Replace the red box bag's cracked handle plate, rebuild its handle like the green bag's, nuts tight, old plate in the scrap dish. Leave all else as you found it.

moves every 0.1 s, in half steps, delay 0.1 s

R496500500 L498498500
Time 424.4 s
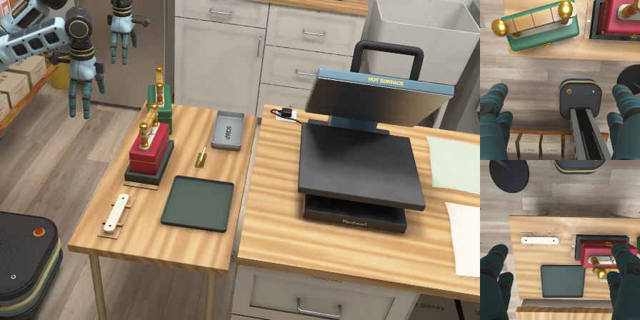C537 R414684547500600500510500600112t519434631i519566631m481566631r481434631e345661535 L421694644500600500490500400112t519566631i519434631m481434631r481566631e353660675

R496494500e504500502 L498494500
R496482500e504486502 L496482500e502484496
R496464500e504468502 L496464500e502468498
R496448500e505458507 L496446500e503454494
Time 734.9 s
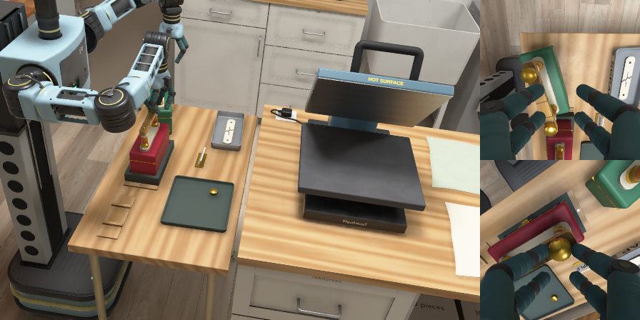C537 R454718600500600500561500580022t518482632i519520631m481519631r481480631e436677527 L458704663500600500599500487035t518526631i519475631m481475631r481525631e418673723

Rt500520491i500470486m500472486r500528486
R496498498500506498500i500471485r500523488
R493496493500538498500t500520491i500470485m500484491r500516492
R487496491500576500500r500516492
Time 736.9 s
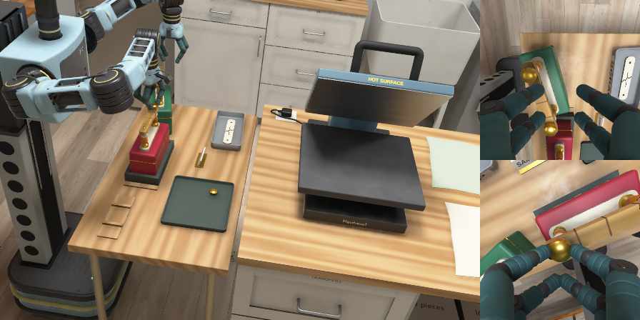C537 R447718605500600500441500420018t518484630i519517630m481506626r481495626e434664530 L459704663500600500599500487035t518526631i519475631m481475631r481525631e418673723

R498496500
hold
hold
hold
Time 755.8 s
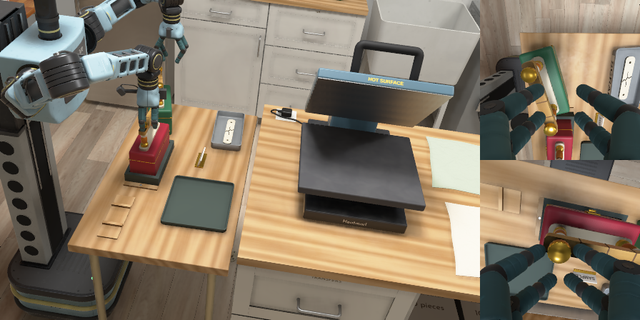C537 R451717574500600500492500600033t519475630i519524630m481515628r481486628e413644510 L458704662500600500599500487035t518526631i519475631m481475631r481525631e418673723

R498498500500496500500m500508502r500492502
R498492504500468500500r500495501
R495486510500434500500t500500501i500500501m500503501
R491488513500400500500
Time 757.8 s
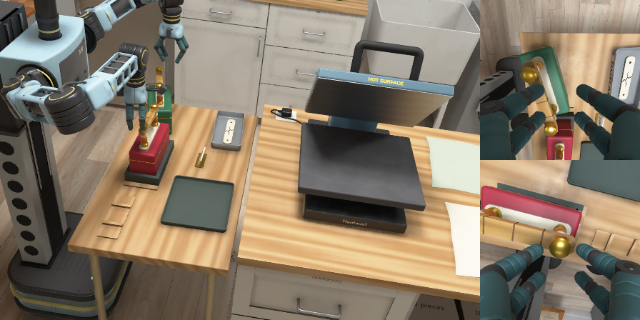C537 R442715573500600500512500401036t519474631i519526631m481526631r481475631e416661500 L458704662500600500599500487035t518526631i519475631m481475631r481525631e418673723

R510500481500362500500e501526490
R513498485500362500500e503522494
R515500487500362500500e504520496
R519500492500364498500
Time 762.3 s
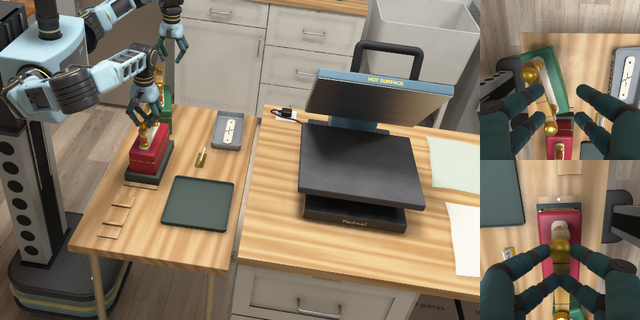C537 R448717578500600500404500526018t518483631i519517631m481505627r481494627e418652508 L459704662500600500599500487035t518526631i519475631m481475631r481525631e418673723

R514498483500646500500e486474505
R508498481500636500500
R504498482500620500500t500511496i500482493m500493497r500507497
R501498488500582500500t500504499i500494498m500498499r500503499
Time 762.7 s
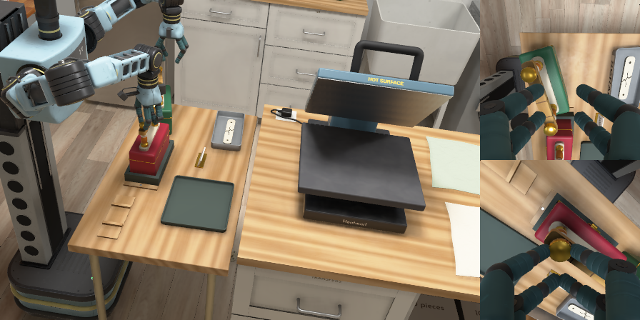C537 R451717575500600500458499591018t518483631i519517631m481505627r481494627e415648509 L459704662500600500599500487035t518526631i519475631m481475631r481525631e418673723

Rt500499500i500501500m500501500r500499500
Rt500497500i500503500m500503500r500497500
Rt500495500i500505500m500505500r500495500
Rt500491500i500509500m500514502r500487502
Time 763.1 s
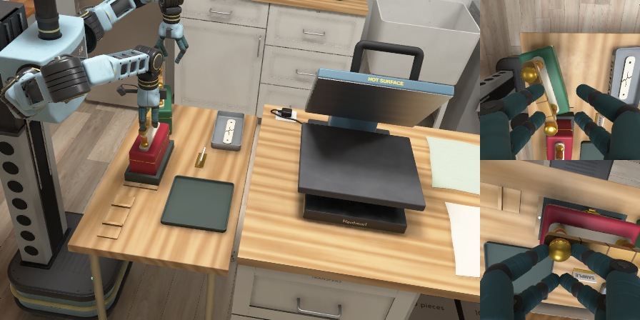C537 R451717574500600501493499600022t518481631i519519631m481507627r481492627e414646508 L458704662500600500599500487035t518526631i519475631m481475631r481525631e418673723

Rt500493500i500506500m500515503r500486503
Rt500497500m500513503r500488503
R498500498m500508502r500492502
Rm500505501
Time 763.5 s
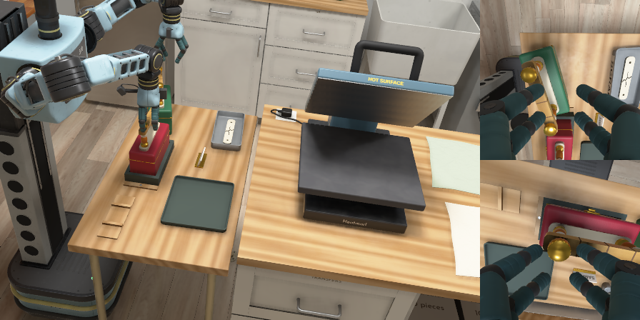C537 R451717574500600501493499600037t518473631i519526631m481521629r481479630e414646509 L458704662500600500599500487035t518526631i519475631m481475631r481525631e418673723

R498498500500494500500m500503501r500497501
R496494504500466500500
R493490509500432498500
R491490513500400498500
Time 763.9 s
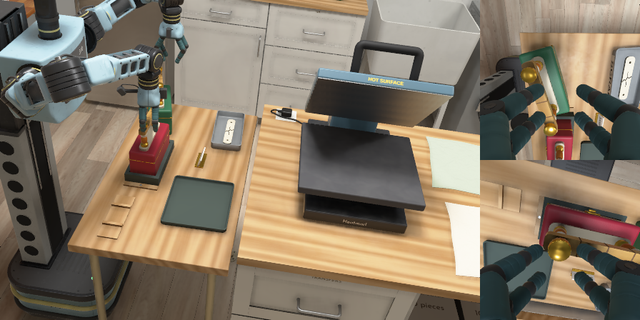C537 R451717574500600500487500599036t518474631i519526631m481525631r481475631e414646509 L458704662500600500599500487035t518526631i519475631m481475631r481525631e418673723

R488494517500378498500
R485498515498368500500e516520501
R481498512500364500500e512520499
R479498508500364500500
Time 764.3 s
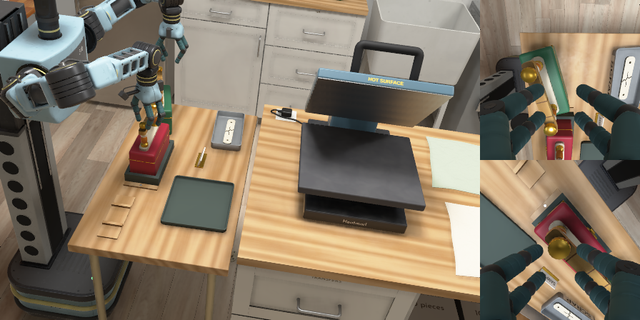C537 R450716577500600500428500569036t518474631i519526631m481526631r481474631e417650508 L458704662500600500599500487035t518526631i519475631m481475631r481525631e418673723

R477500506500362500500
R476500500500362500500
R476500496500362500500
R479500490500364500500e501524484
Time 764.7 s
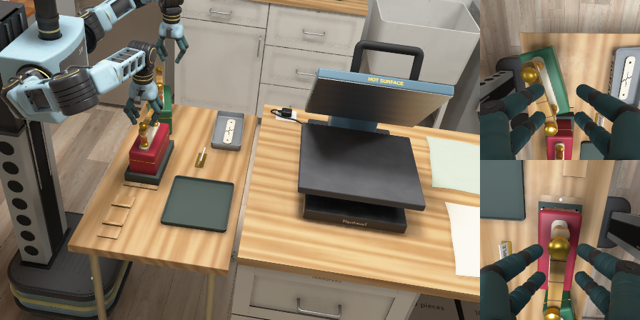C537 R446716578500600500400500504036t518474631i519526631m481526631r481474631e418654507 L458704662500600500599500487035t518526631i519475631m481475631r481525631e418673723

R479500488500364500500e498522482
R481498484500364500500e496522482
R484500480500362500500e494524479
R490500479500362500500
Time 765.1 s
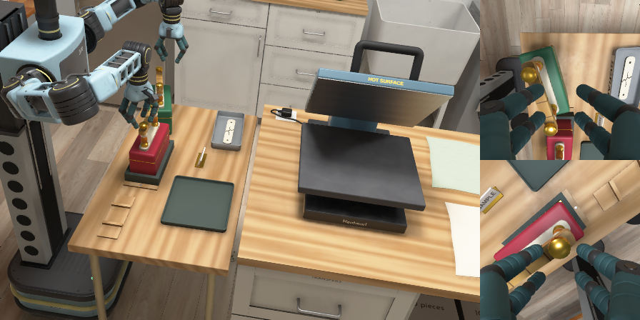C537 R443716577500600500429500429036t518474631i519526631m481526631r481474631e418658504 L458704662500600500599500487035t518526631i519475631m481475631r481525631e418673723

R494500477500362500500
R500500478500364500500
R504498478500364500500
R508500479500364500500e495522486
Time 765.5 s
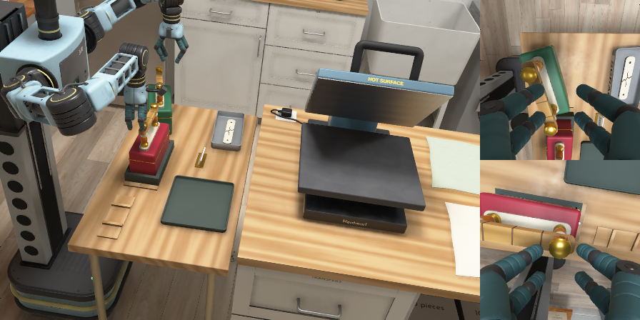C537 R442716573500600500504500400036t518474631i519526631m481526631r481474631e417663500 L458704662500600500599500487035t518526631i519475631m481475631r481525631e418673723

R510500481500362500500e497518490
R513500485500362500500e501518494
R515500489500362500500e504520496
R519498494500362498500e508520501
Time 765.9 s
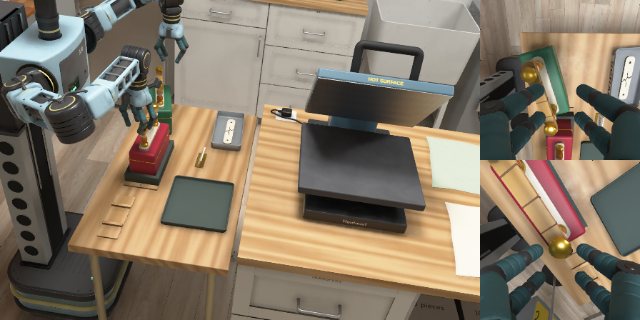C537 R444716569500600500582500443036t518474631i519526631m481526631r481474631e417667498 L458704662500600500599500487035t518526631i519475631m481475631r481525631e418673723

R518500496500362498500e510518505
R520502502500362500500e513516507
R518504506500364500500
R515506509500374500500
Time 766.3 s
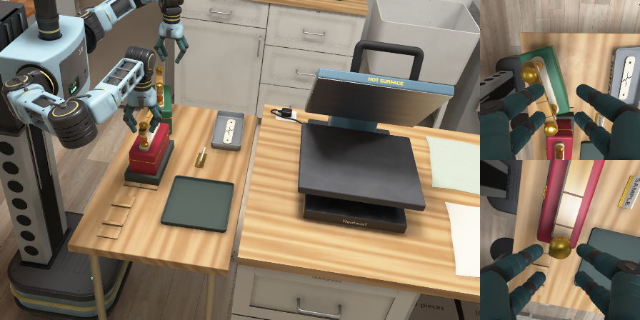C537 R447716569500600500597500523036t518474631i519526631m481526631r481474631e418670499 L458704662500600500599500487035t518526631i519475631m481475631r481525631e418673723

R513508509500388498500
R507506507500426498500
R502502504500462500500
hold
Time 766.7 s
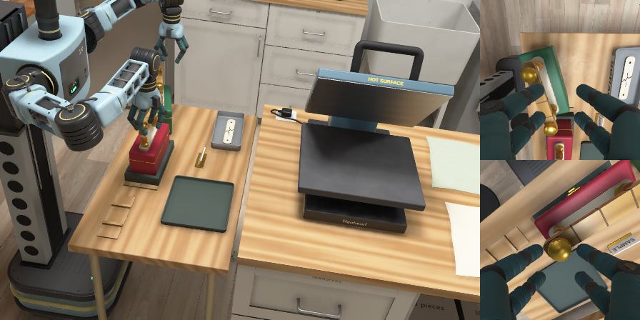C537 R450717570500600500562500578036t518474631i519526631m481526631r481474631e421673500 L459704662500600500599500487035t518526631i519475631m481475631r481525631e418673723

hold
hold
hold
Rt500512500i500488500m500488500r500512500
hold
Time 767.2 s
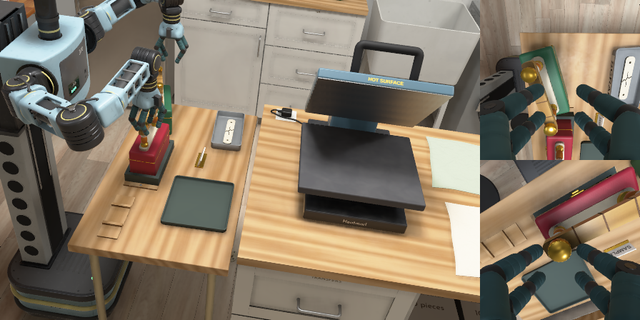C537 R450717571500600500558500582036t518474631i519526631m481526631r481474631e421673501 L458704662500600500599500487035t518526631i519475631m481475631r481525631e418673723

Rt500501499i500497499m500497499r500503499
Rt500504498i500492497m500492497r500508497
Rt500510496i500483493m500486494r500515493
Rt500515495i500478491m500480492r500521491
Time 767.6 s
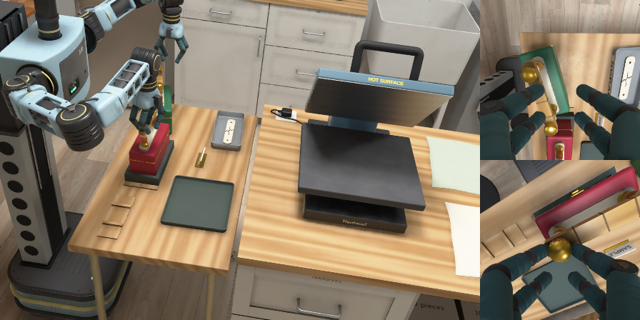C537 R450717571500600500558500582022t518480630i519519631m481517630r481483631e421673501 L458704662500600500599500487035t518526631i519475631m481475631r481525631e418673723

R494498495500518498500r500515493
R491498491500552498500t500515494i500478490m500489495r500510495
R487498489500590500500t500514495r500510496e487484491
R481498488500616500500
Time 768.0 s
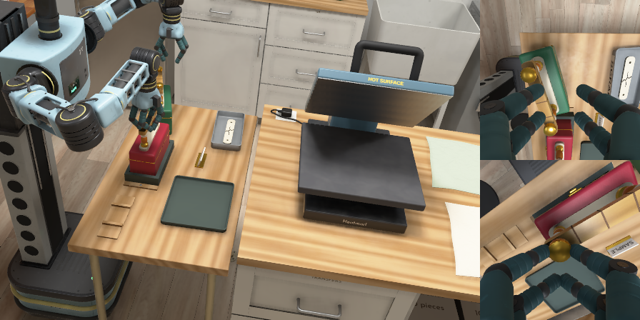C537 R450717570500600500567500575018t518483630i519517630m481506627r481495626e420673500 L459704662500600500599500487035t518526631i519475631m481475631r481525631e418673723

R479498490500628500500
R476498494500634500500
R476498498500636500500
R476498504502638500500e492482499
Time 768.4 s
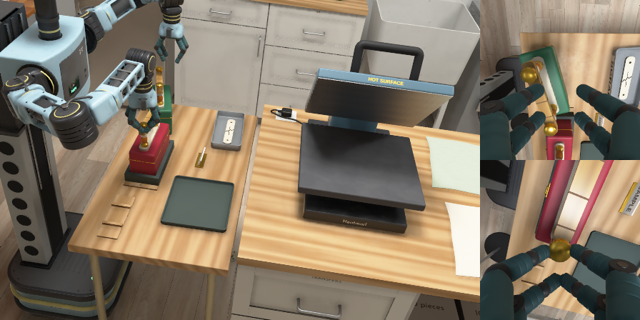C537 R447717569500600500598500521018t518483630i519517630m481506627r481495627e418670498 L459704662500600500599500487035t518526631i519475631m481475631r481525631e418673723

R477498508502638500500e494482499
R479498510502638500500e496478504
R483498514500638500500e501478508
R484500517500636500500e503476512
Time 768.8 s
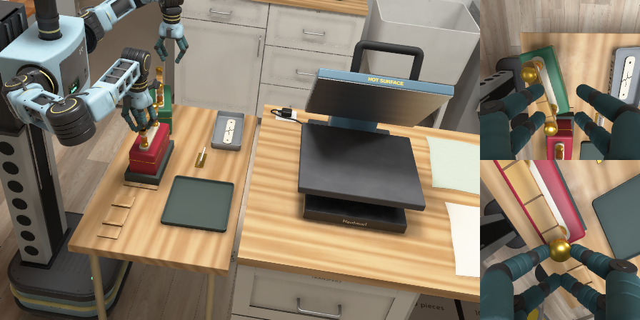C537 R444717570500600500576500435018t518483630i519517630m481506627r481495627e417667498 L459704662500600500599500487035t518526631i519475631m481475631r481525631e418673723

R488498519500636500500
R494498522502638500500
R498498520502638500500
R502498520500638500500e508474521
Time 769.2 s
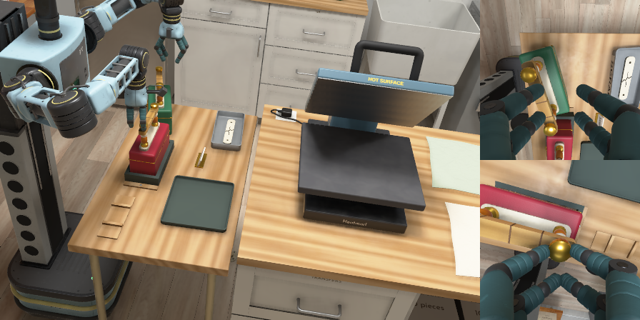C537 R442718573500600500503500400018t518483630i519517630m481506627r481495627e418663501 L459704662500600500599500487035t518526631i519475631m481475631r481525631e418673723

R506498519500638500500e506472521
R510500517500638498500e504472520
R513500513500636498500e502476518
R515498509500636500500e502476518
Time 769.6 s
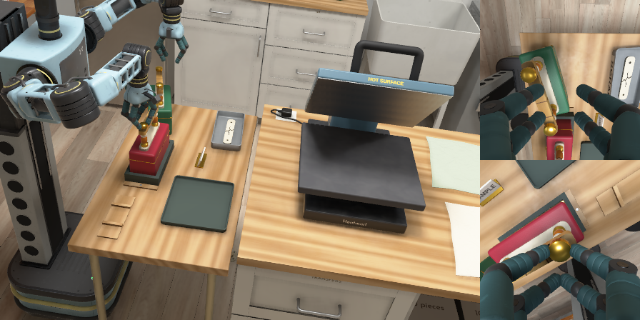C537 R443718577500600500428500430018t518483630i519517630m481506627r481495627e419659504 L459704662500600500599500487035t518526631i519475631m481475631r481525631e418673723

R518498506500636500500e500478516
R518498502500638500500e497476512
R518498496500638498500e493476509
R519498492500638498500e491478507
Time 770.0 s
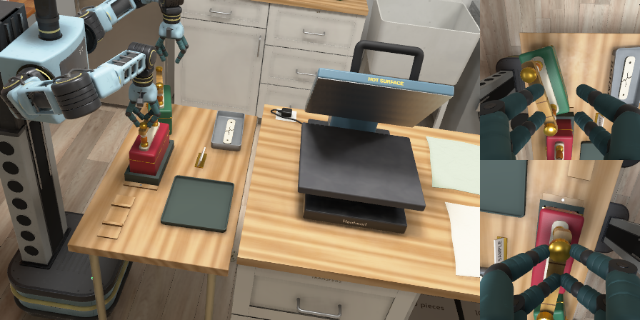C537 R446718578500600500400500494018t518483630i519517630m481506627r481495627e419655507 L459704662500600500599500487035t518526631i519475631m481475631r481525631e418673723

R515500487500638498500e489478505
R513498485500636500500e488478503
R510498483500632500500
R506498482500622500500
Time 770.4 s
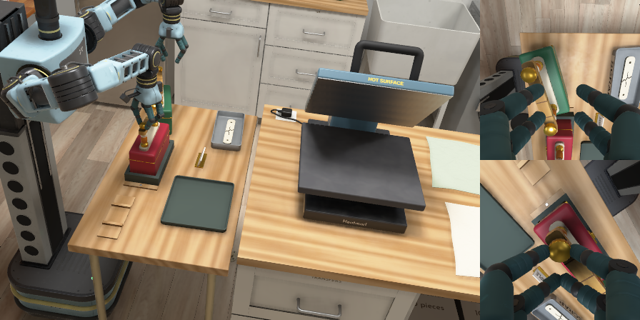C537 R450718576500600500436500577018t518483630i519517630m481506627r481495627e417651508 L458704662500600500599500487035t518526631i519475631m481475631r481525631e418673723

R503498484500594498500t500507498i500489497m500495498r500505498
R499498490500554500500t500501500i500501500m500499500r500499500
R498498496500522500500t500498500i500502500m500502500r500498500
R498500498t500496500i500504500m500504500r500496500
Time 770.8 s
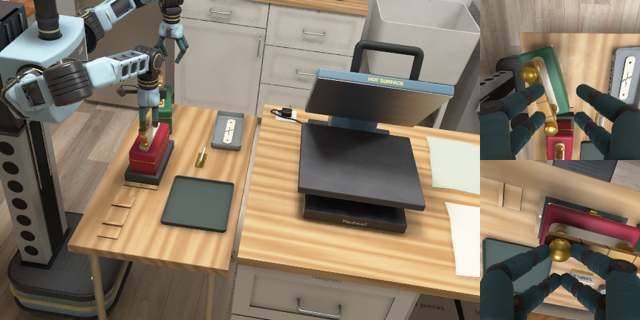C537 R451718574500600500487500599019t518483630i519518631m481507627r481494627e415648508 L458704662500600500599500487035t518526631i519475631m481475631r481525631e418673723

Rt500492500i500507500m500512502r500487502
Rt500491500i500508500m500514503r500485503
Rt500496500i500504500m500513503r500486503
Rm500509502r500491502
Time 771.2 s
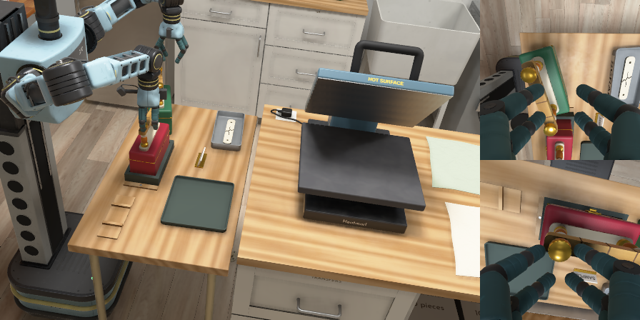C537 R451718574500600500492500600034t518475631i519524631m481516629r481484629e415648508 L458704662500600500599500487035t518526631i519475631m481475631r481525631e418673723

R498496502500482500500m500506501
R497490508500450500500r500497500
R493488511500416500500r500498500
R491490515500388500500
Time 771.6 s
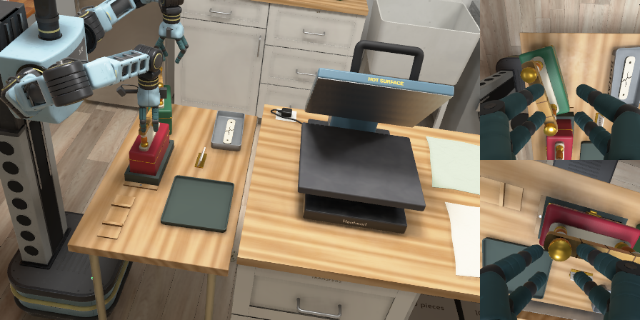C537 R451717574500600500486500599036t518474631i519526631m481524631r481476631e415649508 L458704662500600500599500487035t518526631i519475631m481475631r481525631e418673723

R487496515500374500500e514518501
R483498514500366500500e512518499
R479500512500364500500e512520497
R477498508500364500500e509520493
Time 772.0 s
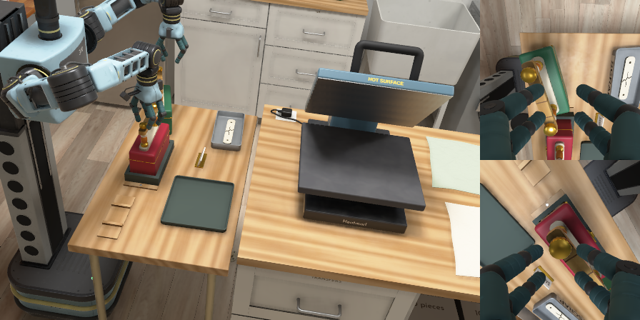C537 R449716577500600500422500562036t518474631i519526631m481525631r481475631e417652508 L458704662500600500599500487035t518526631i519475631m481475631r481525631e418673723

R478500502500364500500
R476500498500364500500
R476500494500364500500
R479500490500362500500
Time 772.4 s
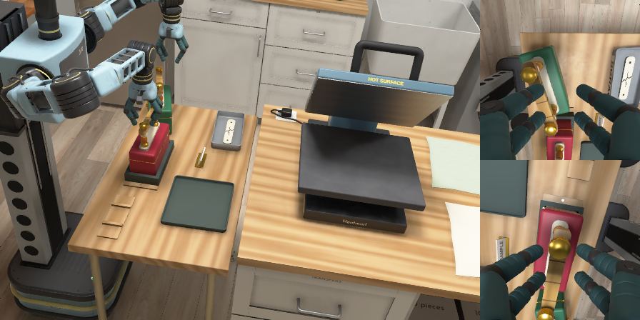C537 R446716578500600500401500485036t518474631i519526631m481525631r481475631e419656507 L458704662500600500599500487035t518526631i519475631m481475631r481525631e418673723

R481500486500362500500e498524482
R484500482500364500500e494522479
R488498479500364500500e492522479
R490500477500364500500e492526479
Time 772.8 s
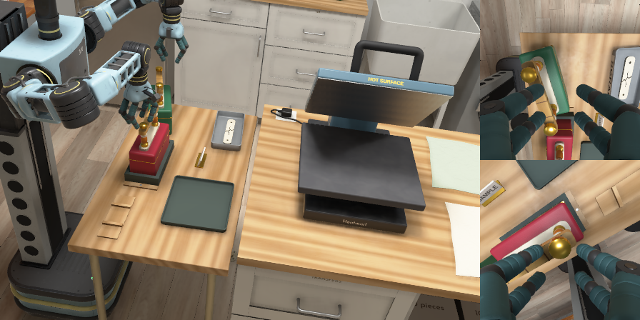C537 R443716576500600500444500417036t518474631i519526631m481525631r481475631e418660503 L459704662500600500599500487035t518526631i519475631m481475631r481525631e418673723

R496500478500364500500e494526481
R500500478500364500500
R504498478500362500500
R508500481500362500500
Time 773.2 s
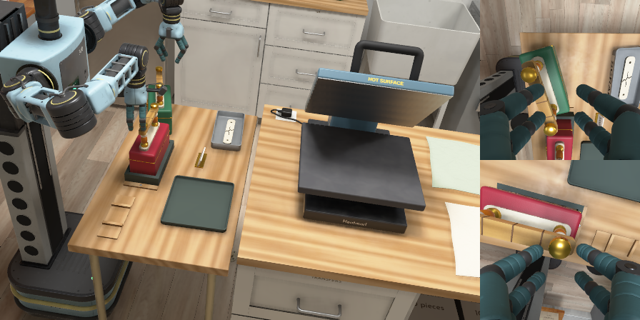C537 R442716572500600500523500403036t518474631i519526631m481525631r481475631e417664500 L458704662500600500599500487035t518526631i519475631m481475631r481525631e418673723

R512500483498362500500e501520492
R515500485498364500500e502516496
R517498490498364500500e504514498
R519498494500364500500e508518503
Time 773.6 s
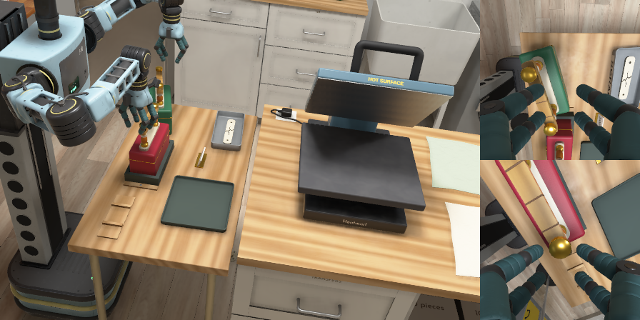C537 R444716569500600500587500451036t518474631i519526631m481525631r481475631e417668498 L458704662500600500599500487035t518526631i519475631m481475631r481525631e418673723

R520500500500362500500e512518505
R520504504500362500500e513516507
R517506508500368500500
R515508509500378498500
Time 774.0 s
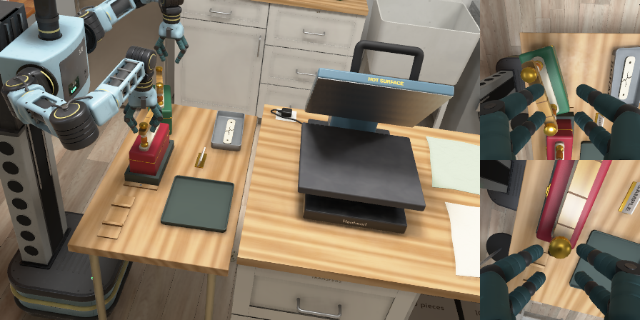C537 R448716569500600500595500531036t518474631i519526631m481525631r481474631e419671499 L458704662500600500599500487035t518526631i519475631m481475631r481525631e418673723

R509508509500406498500
R504506504500446500500
R500502502500478500500
hold
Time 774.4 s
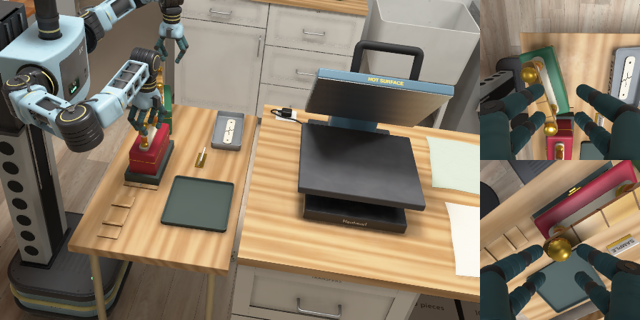C537 R450718570500600500562500579036t518474631i519526631m481525631r481474631e421674500 L459704662500600500599500487035t518526631i519475631m481475631r481525631e418673723

hold
hold
Rt501511500i500488500m500489500r500511500
hold
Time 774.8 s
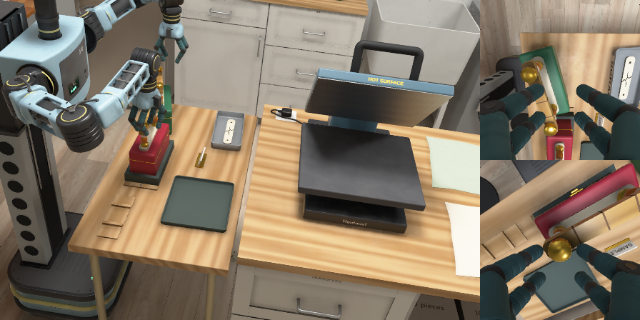C537 R450718570500600500560500580035t518474631i519526631m481525631r481475631e421674501 L458704662500600500599500487035t518526631i519475631m481475631r481525631e418673723

Rt500506500i500495500m500495500r500505500
Rt500502499i500494498m500494498r500505498
Rt500508497i500486494m500488495r500512495
Rt500513494i500478490m500480491r500520491
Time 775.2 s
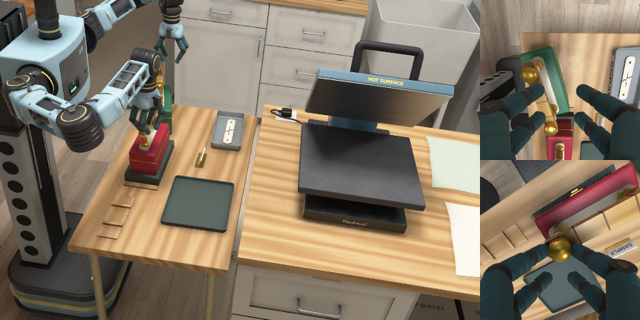C537 R450718570500600500560500580021t519481631i519519631m481517631r481483631e421674501 L458704662500600500599500487035t518526631i519475631m481475631r481525631e418673723

R494500495500520500500
R491498491500558500500t500515495i500478491m500488495r500512495
R485498489500596500500t500514495r500510496e487488489
R479498490500624500500e485484489
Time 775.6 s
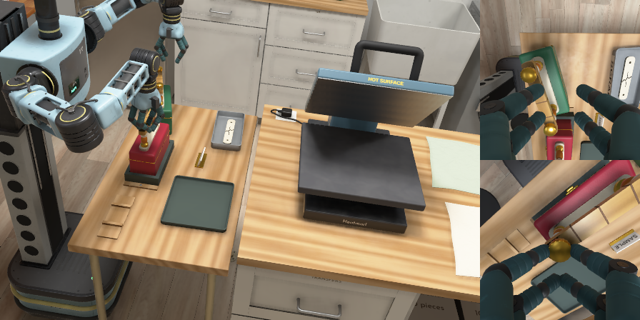C537 R450718570500600500575500567018t519483630i519517630m481506627r481494626e421674500 L459704662500600500599500487035t518526631i519475631m481475631r481525631e418673723

R477498492500638500500e485484489
R474498496500644500500e487484491
R474498502500646500500e490484495
R475498506500648500500e494482499
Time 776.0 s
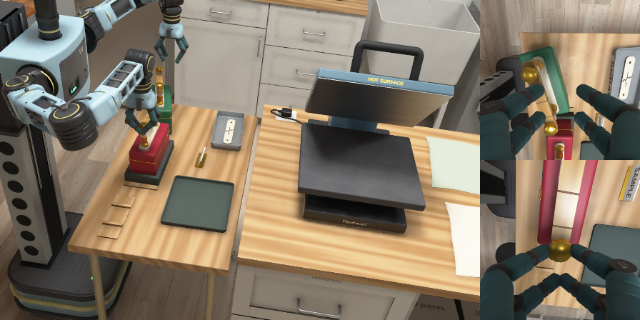C537 R447718569500600500600500502018t518483630i519518631m481506627r481494627e418671498 L458704662500600500599500487035t518526631i519475631m481475631r481525631e418673723

R477498510502648500500e497482506
R481498514502648500500e499480506
R484498519502648500500e503478510
R488498521500648500500e507476515
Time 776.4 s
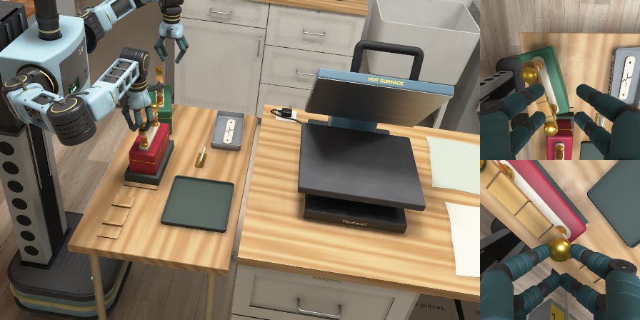C537 R443718571500600500556500417018t518483630i519517631m481506627r481494627e417668498 L458704662500600500599500487035t518526631i519475631m481475631r481525631e418673723

R494498522500646500500e508474519
R500498522500646500500
R504498520500648498500
R508498519502648498500
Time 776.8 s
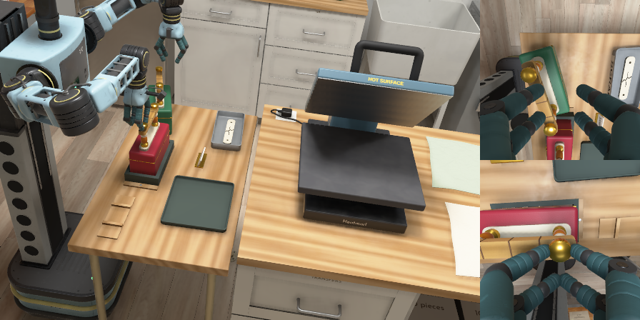C537 R442718575500600499472499404018t518483630i519517631m481506627r481494627e418663502 L458704662500600500599500487035t518526631i519475631m481475631r481525631e418673723

R513498515502648498500e504474518
R515498511502648500500e502472518
R519496508500648500500e500472518
R520496504500648500500e499474516
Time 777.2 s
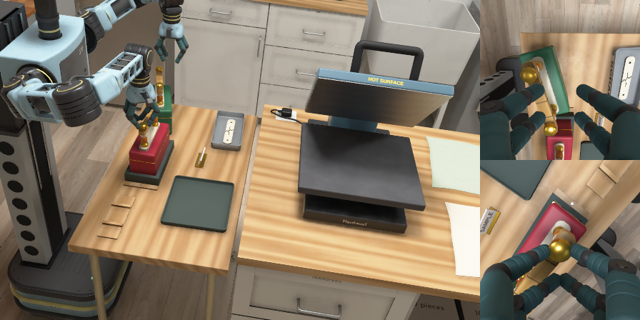C537 R444718577500600500413500452018t518483630i519517631m481506627r481494627e420659505 L459704662500600500599500487035t518526631i519475631m481475631r481525631e418673723

R520498498500646498500e495476512
R519498492500646498500e493476509
R517496488500646498500e489478505
R516496483500648500500e488478503
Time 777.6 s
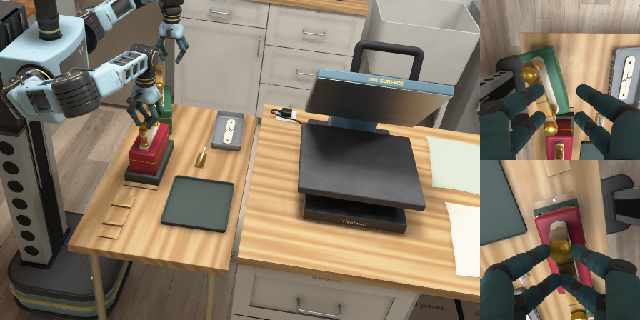C537 R448718578500600500407500537018t518483630i519517631m481506627r481494627e419655507 L459704662500600500599500487035t518526631i519475631m481475631r481525631e418673723

R512496481500642500500e486478501
R506498480500632500500i500477490e484478499
R501498484500602500500t500507498i500488496m500495498r500505498
R499496490500560500500t500499500i500500499m500501500r500501500
